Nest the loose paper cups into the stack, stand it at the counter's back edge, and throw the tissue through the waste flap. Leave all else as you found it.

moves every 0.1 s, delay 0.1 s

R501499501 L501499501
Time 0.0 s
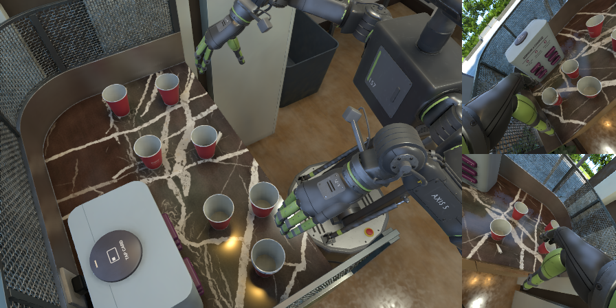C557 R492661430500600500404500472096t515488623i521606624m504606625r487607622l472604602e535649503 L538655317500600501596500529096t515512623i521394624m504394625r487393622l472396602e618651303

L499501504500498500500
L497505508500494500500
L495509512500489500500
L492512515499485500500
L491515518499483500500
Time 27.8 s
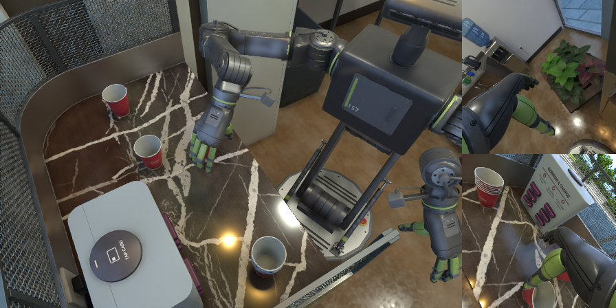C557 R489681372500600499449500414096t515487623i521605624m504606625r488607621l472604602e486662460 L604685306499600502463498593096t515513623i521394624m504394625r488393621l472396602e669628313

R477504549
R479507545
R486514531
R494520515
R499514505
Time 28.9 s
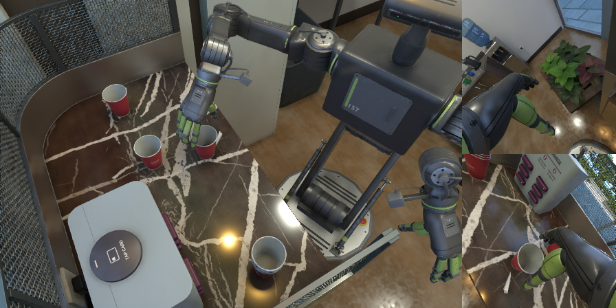C557 R479689394500600500449500414096t515487623i521605624m504606625r488607621l472604602e494665487 L604685306499600502463498593096t515513623i521394624m504394625r488393621l472396602e669628313

hold
hold
hold
hold
R501510501t500508501i500492501m500491500r500491500l500494503
R501520502t500512501i500488501m500488500r500488500l500491505
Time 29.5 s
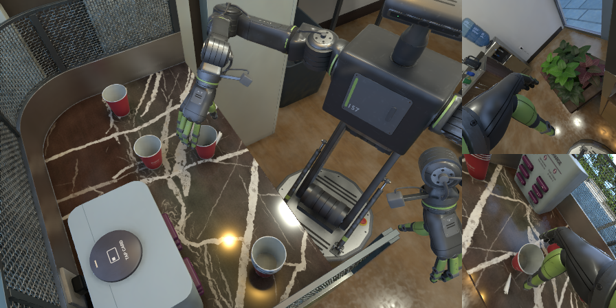C557 R479690393500600500449500414096t515488623i521605624m504606625r488606621l472604602e494665487 L604685306499600502463498593096t515513623i521394624m504394625r488393621l472396602e669628313

R501517502t500515501i500489500m500488500r500488500
R501508501t500513500i500494499m500488500r500488500l500494503
R501503501t500506500i500493499m500495500r500495500l501492503
Rt500501500i500501500m500495500r500495500l501497501
Rt500504500i500499500m500499500r500497500l500495501
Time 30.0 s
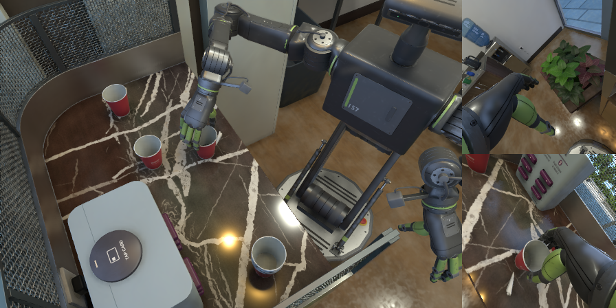C557 R479696394500600500449500414072t515503624i521591625m504590625r488589622l472591608e495666489 L604685306499600502463498593096t515513623i521394624m504394625r488393621l472396602e669628313

Rt500510500i500498500m500499500
Rt500511500i500496500
Ri500495501m500497500r500498500l500499500
R502496500i500494501m500495500r500498500l500498500
R502486500
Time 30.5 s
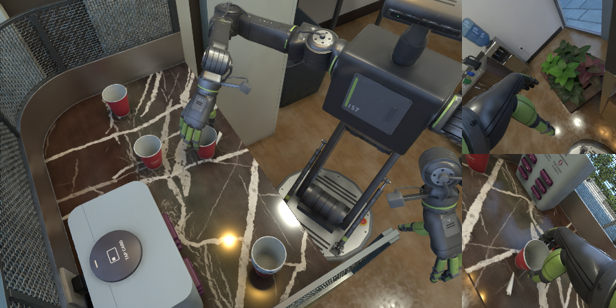C557 R479696394500600500449500414069t515507624i521591626m504590625r488586622l472588609e495666489 L604685306499600502463498593096t515513623i521394624m504394625r488393621l472396602e669628313

R501473500t501508500
R501460501
R502452500
R504449495e490489476
R507451488e489484471
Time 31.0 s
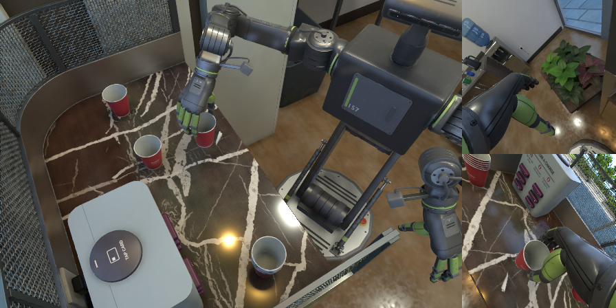C557 R479678394500600500448500414066t515508624i521590626m504588625r488585622l472586609e493664484 L604685306499600502463498593096t515513623i521394624m504394625r488393621l472396602e669628313

R513459477e488484462
R517469467
R521482459500499501500t500508500i500495499m500496499r500498500l500499500
R523492455
R523498454
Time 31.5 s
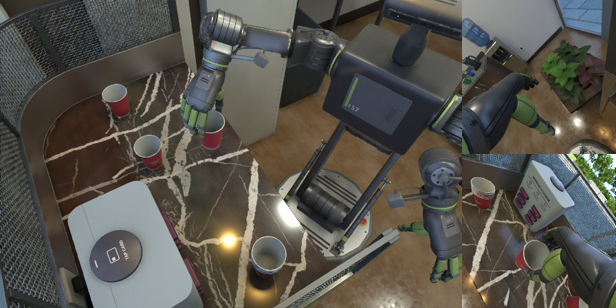C557 R487661377499600500449500414064t515509624i521589625m504587625r488584622l472585609e487656463 L604685306499600502463498593096t515513623i521394624m504394625r488393621l472396602e669628313

R523500455t500506500i500497500m500498500
R523500455499499500500t500504500i500498500m500499500
R523500454t500503500i500499500
R523499455t500502500
R523499455i500500501m500499500
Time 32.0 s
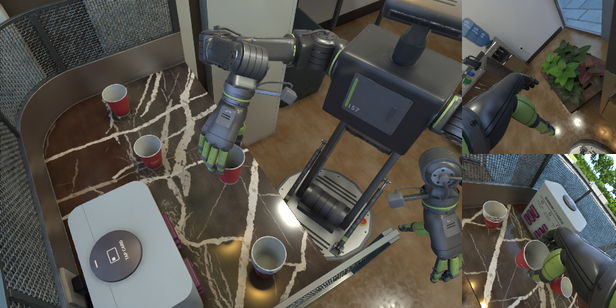C557 R499661351500600500450500413064t515509624i521589625m504588625r488583622l472585609e488651438 L604685306499600502463498593096t515513623i521394624m504394625r488393621l472396602e669628313

R523500455t500501500
R523500455499499500500
R522499455t500502500i500498500
R522500455t500506500i499496500m500497500
R522500455t500508500i499495500
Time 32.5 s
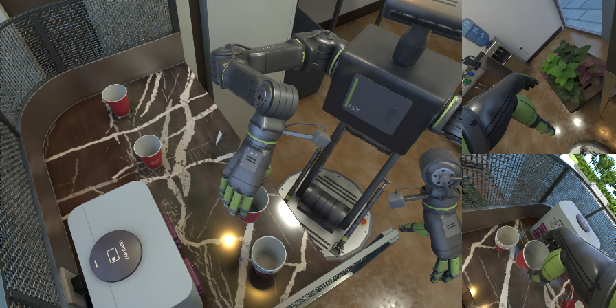C557 R512662325500600500451500413065t515508624i521589626m504588625r488583622l472585609e497647414 L604685306499600502463498593096t515513623i521394624m504394625r488393621l472396602e669628313

R522500457m500496500
R518499466t500506500i500497500m500498500l500499500
R512499477499499500500t500504500i500498500
R505499490t500503500
R501499499t500502500i500499500
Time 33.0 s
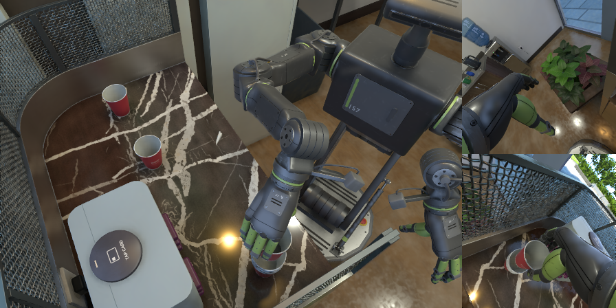C557 R521662306500600500451500413064t515509624i521588625m504587625r488583622l472584609e512644397 L605685306499600502463498593096t515513623i521394624m504394625r488393621l472396602e669628313

R499499502m500499500
Rt499502500
hold
Rt499501500i500499500
R500505502t500501500
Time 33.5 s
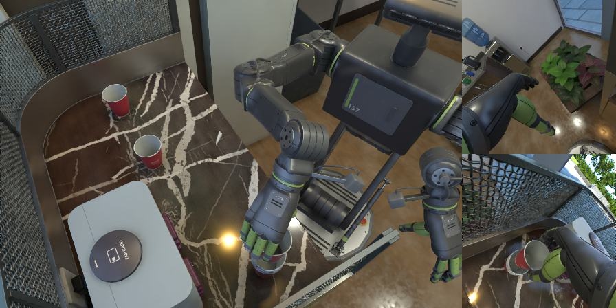C557 R521662306500600500452500413064t514509624i521588625m504587625r488583622l472584609e512644396 L604685306499600502463498593096t515513623i521394624m504394625r488393621l472396602e669628313

R499516504
R498528504t501503500m500498500
R499535503t501504500
R500535502501500500500i500498500
R500530502
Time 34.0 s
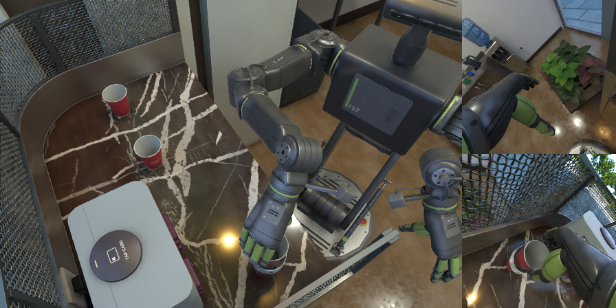C557 R521676307500600500452500412065t515508624i521589625m504587625r488583622l472584609e508650398 L604685306499600502463498593096t515513623i521394624m504394625r488393621l472396602e669628313

R500520502t500503500i500499500m500499500
R500508502t499502500
hold
hold
Rt500502500
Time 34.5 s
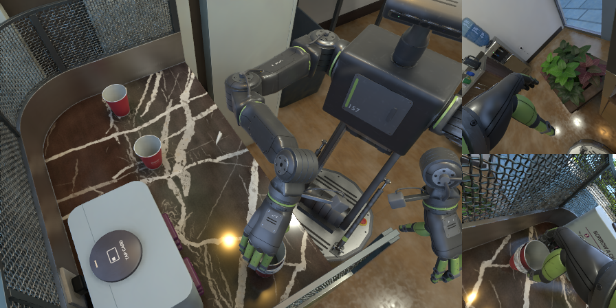C557 R521683307500600501452500412065t514508624i521589625m504587625r488583622l472584609e507655398 L604685306499600502463498593096t515513623i521394624m504394625r488393621l472396602e669628313

hold
hold
R499499502
hold
hold
hold
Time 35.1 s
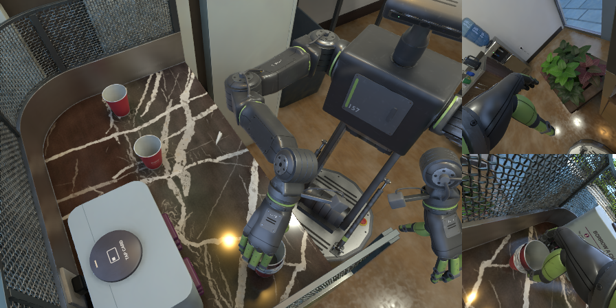C557 R521683307500600501452500412065t514508624i521589625m504587625r488583622l472584609e507655398 L604685306499600502463498593096t515513623i521394624m504394625r488393621l472396602e669628313

R500500502t500501500
R500499502t500501500i500499500m500499500
R499488502t500498500i500502500m500502500r500502500l500502500
R497477505t500496500i500505500m500505500r500505500
R486478516499502500500t500489500i500510500m500510500r500513500l501508499
R473486528499503500500t501481499i500512500m500517500r500519500l500517494
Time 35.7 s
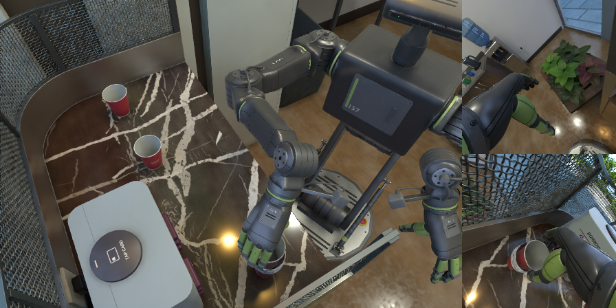C557 R519678308500600500451500413071t514505624i521592625m504591625r488586622l472586609e507652399 L604685306499600502463498593096t515513623i521394624m504394625r488393621l472396602e669628313

R465494536500504500500i500512499r500515500
R463500538500505500500t501491499r500509500l500510495e477507533
R463503538500505500500r500505500e479510533
R464503537500504500500l500501500
R465502537500504500500
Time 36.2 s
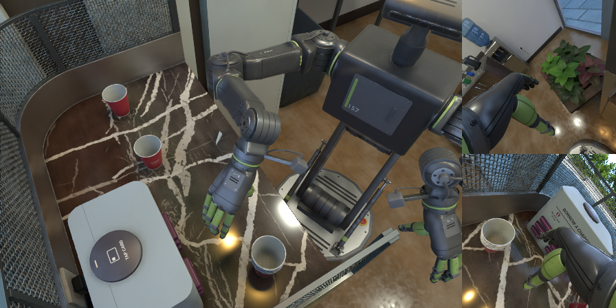C557 R500676327499600499444499417096t515487623i521605624m504606625r488606622l472603603e495654416 L604685306499600502463498593096t515513623i521394624m504394625r488393621l472396602e669628313

R465503538501505500500l500501500
R464503538501505499500
R464502537500505499500l500501499
R463502536500505500500
R463503535500504500500
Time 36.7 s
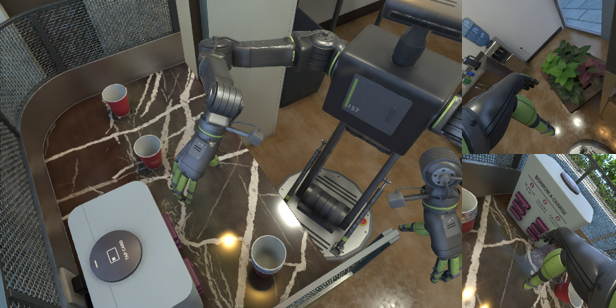C557 R480678347500600500437500423096t515487623i521605624m504606625r488607622l472602603e488657436 L604685306499600502463498593096t515513623i521394624m504394625r488393621l472396602e669628313

R464503535500504500500
R463503535500505500500
R463502534500505500500
R463502534500505500500
R464503535500505501500
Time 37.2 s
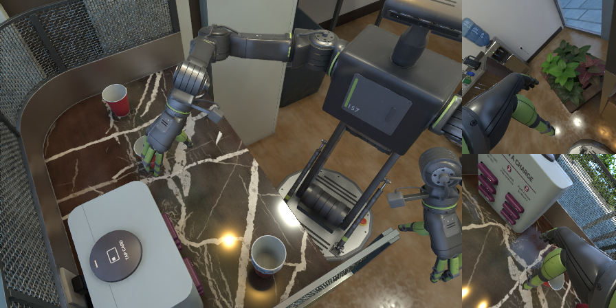C557 R459680366500600499430500428096t515487623i521605624m504606625r488607622l473601604e486660453 L604685306499600502463498593096t515513623i521394624m504394625r488393621l472396602e669628313

R464503535500504501500
R464505534500504500500
R467508531500504500500
R479515521500503500500
R491518510
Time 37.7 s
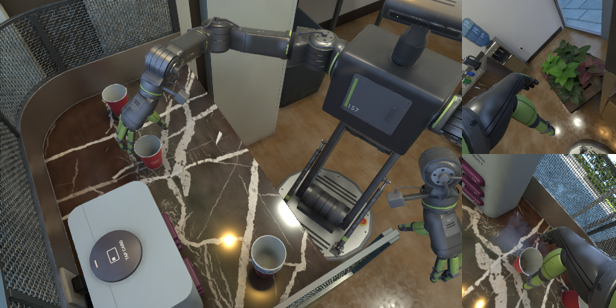C557 R440684383500600499425500434096t515487623i521605624m504606625r488607622l473601604e487663465 L604685306499600502463498593096t515513623i521394624m504394625r488393621l472396602e669628313

R498512503
hold
hold
hold
hold
hold
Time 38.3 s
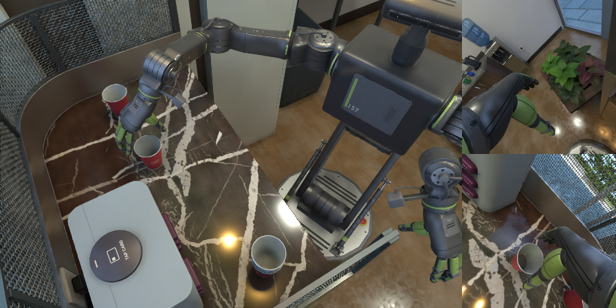C557 R438689385500600499425500434096t515487623i521605624m504606625r488607622l473601604e487665467 L604685306499600502463498593096t515513623i521394624m504394625r488393621l472396602e669628313

R502499500
R503499499
hold
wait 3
R502510502t500516502i500489501m500490500r500490500l500490505
R502520503t500517502i500488501m500488500r500488500l500489505
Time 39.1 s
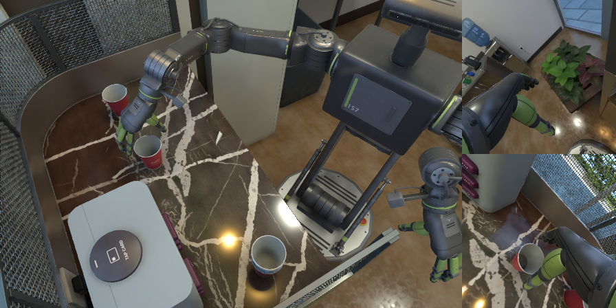C557 R439689384500600499425500434096t515487623i521605624m504606625r488607622l473601604e487665467 L604685306499600502463498593096t515513623i521394624m504394625r488393621l472396602e669628313

R501517502t500515501i500487500m500488500r500489500l500490504
R501508501500501500500t500508500i500491500m500488500r500489500
Rt499500500i500501500m500501500r500495500l500502499
R502500500t500504501i500500501m500502500
Rt500505501
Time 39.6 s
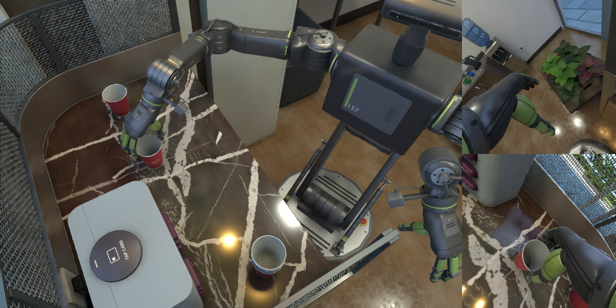C557 R439696385500600499424500435073t515503625i521592625m504590626r488590622l473589609e488667469 L604685306499600502463498593096t515513623i521394624m504394625r488393621l472396602e669628313

Rt500507500i500495500m500498500r500498500l500499501
hold
hold
R501485500500499501500t501505500i500495501m500498500r500498500l500498501
R501470500t501506500i500494501m500498500r500498500l500498500
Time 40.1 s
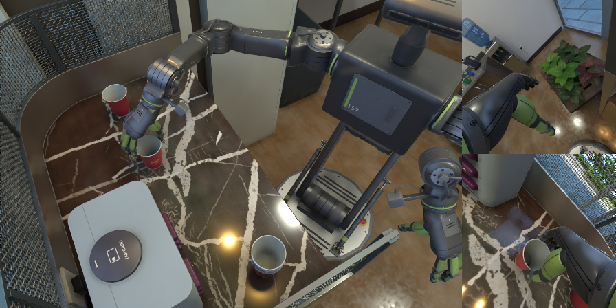C557 R439696385500600500424500435070t515506625i521592625m504592626r488588622l473590609e488667469 L604685306499600502463498593096t515513623i521394624m504394625r488393621l472396602e669628313

R502457501500498500500i500494500l500498500
R502450500
R505446496500497500500
R511448491500496500500t500507500m500498500r500498500l499502499
R521457482500496500500
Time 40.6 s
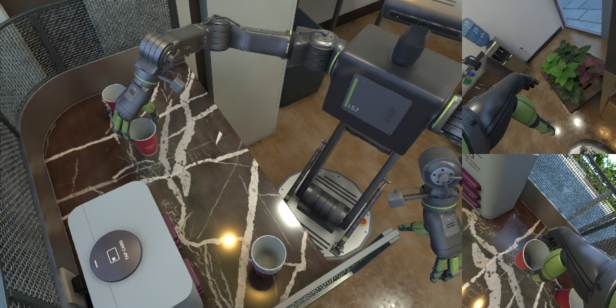C557 R439674384500600499427500432068t515507625i521590625m504590626r488586622l474585610e487660463 L604685306499600502463498593096t515513623i521394624m504394625r488393621l472396602e669628313

R530468473500496500500i500494501m500498500r500498500l499501499
R536482467500496501500
R539492464500496501500
R539498464501496500500
R539499464500496500500
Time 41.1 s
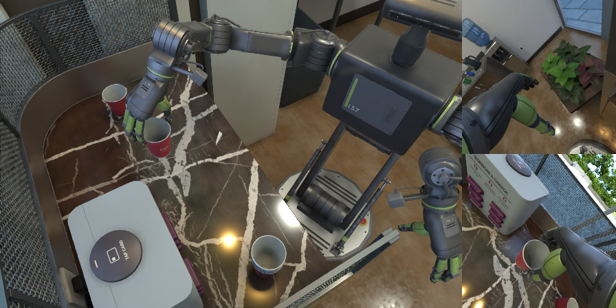C557 R455660369499600499432499427066t515508625i521589626m504588626r488584622l474582611e487653450 L604685306499600502463498593096t515513623i521394624m504394625r488393621l472396602e669628313

R540499463500495500500
R540500463500495499500
R540499464499496499500
R539499464499496500500
R539499464500496500500
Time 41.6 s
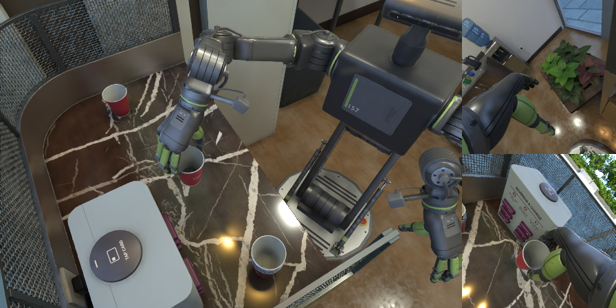C557 R477660349500600500438500421065t515509625i521589626m504588626r488584622l474582611e489650435 L604685306499600502463498593096t515513623i521394624m504394625r488393621l472396602e669628313

R539500464500496500500t501506500i499495500m500498500r500499500l499503498
R539500464500496500500
R539500465500496500500
R539499465499496500500
R539499464499496500500t501507500i500495500r500499500l499503498
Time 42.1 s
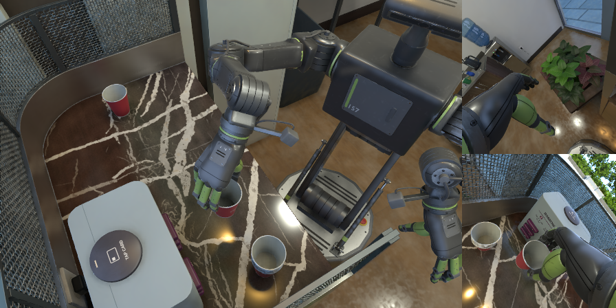C557 R498660328500600500445500417063t515509625i521588626m504587626r488583622l474582611e497646416 L604685306499600502463498593096t515513623i521394624m504394625r488393621l472396602e669628313

R539499465499496500500
R537499466500496500500
R530500472500496501500i500495500l499503498
R522500481t500507500l499503498
R511499492499499500500r500499500l499503498
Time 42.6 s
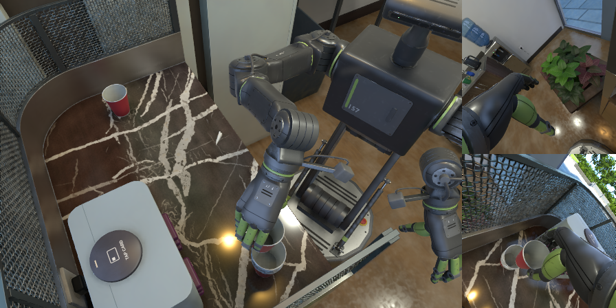C557 R519661308499600501452500412062t516510625i521587626m504587626r488583622l474581611e512643397 L604685306499600502463498593096t515513623i521394624m504394625r488393621l472396602e669628313

Rt500505500l499503498
Ri500496500l499503498
Rt500504500l499503498
Rt500503500l499503498
Ri500497500l499503498
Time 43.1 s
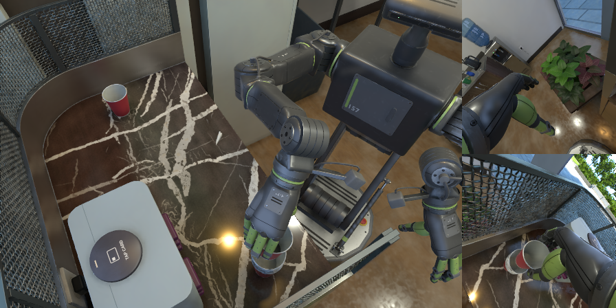C557 R521661307500600500452500412062t515510625i521587626m504587626r488582622l474580611e512643396 L604685306499600502463498593096t515513623i521394624m504394625r488393621l472396602e669628313

Rt500502500l499504498
Rl499504498
R499499503l499504498
Ri500498500l499503498
Rl499503498
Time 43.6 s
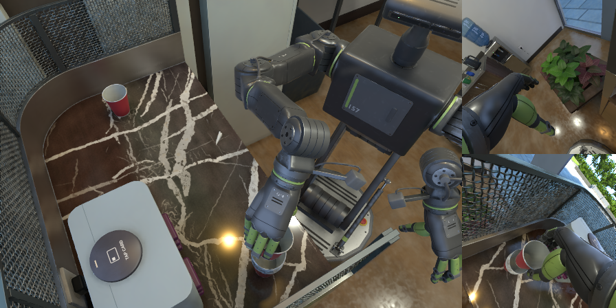C557 R521661307500600500452500412063t515509625i521587625m504587626r488582622l474580611e512643396 L604685306499600502463498593096t515513623i521394624m504394625r488393621l472396602e669628313

Rt500504500i500497500l499503498
Rl499504498
R500502501l499504498
R500513502l499504498
R500525502l499503498
R500533502l499503498
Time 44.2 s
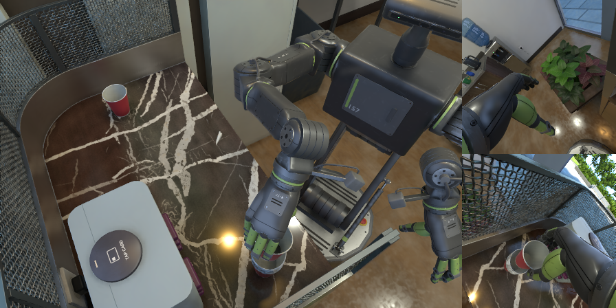C557 R521663307500600500452500412063t515509625i521587625m504587626r488582622l473580611e511644397 L604685306499600502463498593096t515513623i521394624m504394625r488393621l472396602e669628313

R499535502t499503500l499503498
R500532502l499504498
R500524502l499504498
R500511502t500504500l499504498
Rt501504500l499504498
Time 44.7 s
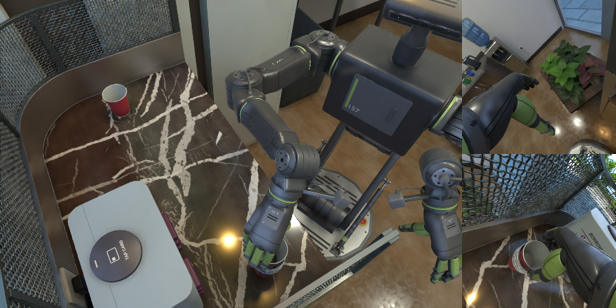C557 R521681307500600500452500412063t514509625i521587625m504587626r488582622l473580611e507653399 L604685306499600502463498593096t515513623i521394624m504394625r488393621l472396602e669628313

Rl499504498
Rl499503498
Rl499503498
Rl499503498
Rl499504498
Rl499504498
R499499502l499504498
Rl499504498
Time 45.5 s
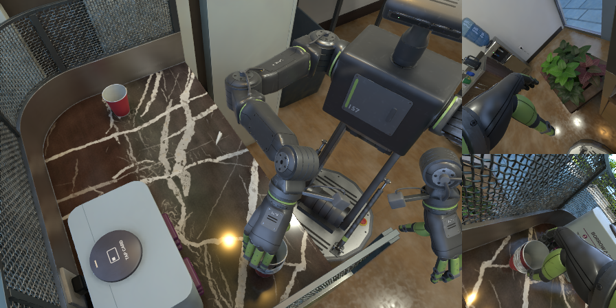C557 R521681307500600500452500412063t515509625i521587625m504587626r488582622l473580611e507654399 L604685306499600502463498593096t515513623i521394624m504394625r488393621l472396602e669628313

Rl499503498
Rl499504498
Rt500502500i500499500l499503499
R500500501t500499500i500501500m500501500l500501500
R500493502t500497500i500502500m500503500r500503500l500502500
R499481503t500495500i500504500m500505500r500505500l500505499
R491476513500503500500t500487500i500512500m500511500r500516500l500510497
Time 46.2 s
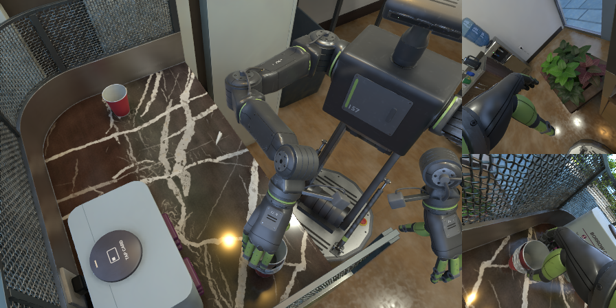C557 R521680307500600500452500412067t515507625i521589625m504589626r488583622l474581611e507653399 L604685306499600502463498593096t515513623i521394624m504394625r488393621l472396602e669628313

R478482527500506500500t500482498i500516499m500517500r500520500l499519493
R468491537500507499500l499515494
R464498540500508499500r500510499
R464502541500508500500l499507497
R466502540500509500500l499507497e480509534
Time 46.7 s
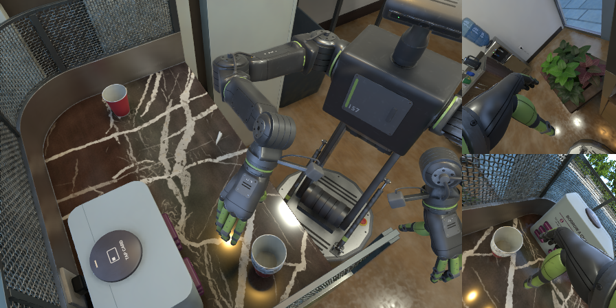C557 R506674323500600500442500419096t515489623i521606624m504606626r488605622l473596607e499651410 L604685306499600502463498593096t515513623i521394624m504394625r488393621l472396602e669628313

R466502540500509500500l499507497
R466502540501508500500l499505497
R465502540501508500500
R465502540500508500500
R466502540500508500500
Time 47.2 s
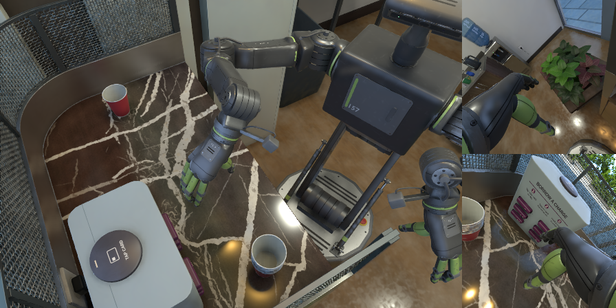C557 R487676344500600500429500429096t515488623i521606624m504606626r488606622l472604602e489654430 L604685306499600502463498593096t515513623i521394624m504394625r488393621l472396602e669628313

R466502540501508500500l500499501
R466502539501509500500
R466502539500509500500l501500500
R466501539500508500500l500501500
R466501540500508500500
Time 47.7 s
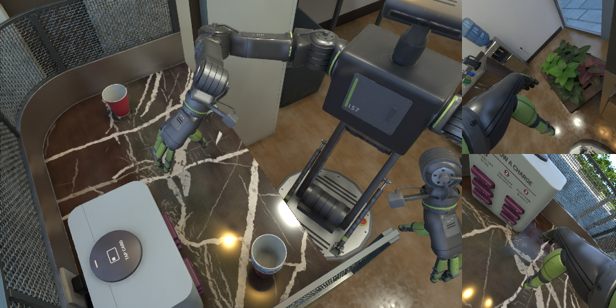C557 R466677368500600500418500442096t515488623i521606624m504606626r488606622l472604603e486658454 L604685306499600502463498593096t515513623i521394624m504394625r488393621l472396602e669628313

R466501540500508500500
R466502539500508500500
R467502539500509500500
R467502539500509501500
R466502539501508501500
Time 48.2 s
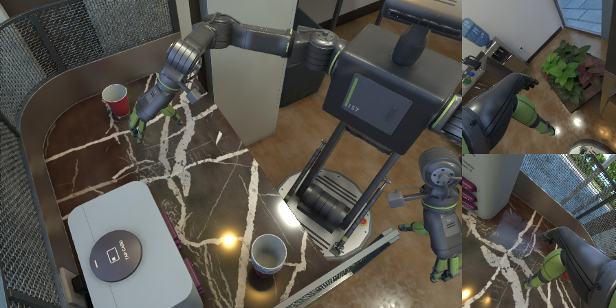C557 R448679387501600499411500455096t515488623i521606624m504606626r488606622l472605602e487660466 L604685306499600502463498593096t515513623i521394624m504394625r488393621l472396602e669628313

R466501539501508500500
R467501539500508500500
R467501539500509500500
R467501539500509500500
R467502538500508501500
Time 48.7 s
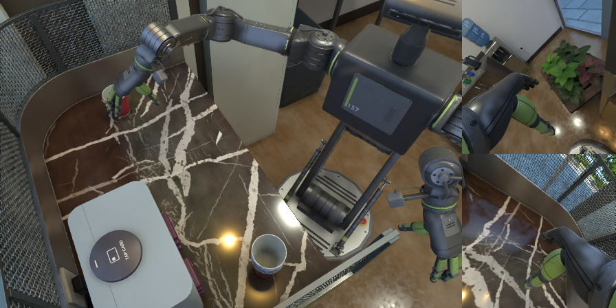C557 R429680409501600500405501470096t515488623i521606624m504606626r488606622l472605602e490661476 L604685306499600502463498593096t515513623i521394624m504394625r488393621l472396602e669628313

R467502539500508501500
R467501539500508501500
R467503538500509501500
R468505537500509500500
R476511529500506500500
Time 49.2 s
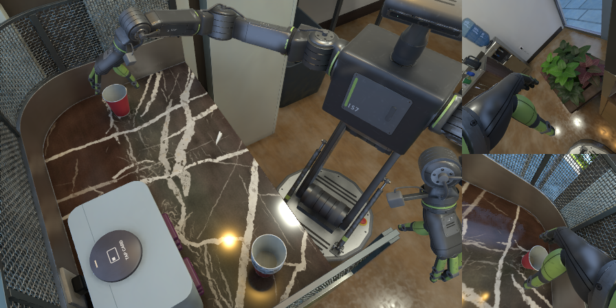C557 R410683430501600499401501485096t515488623i521606624m504606626r488606622l472605602e490661478 L604685306499600502463498593096t515513623i521394624m504394625r488393621l472396602e669628313

R487517515500503501500
R496515506
hold
hold
R502498500
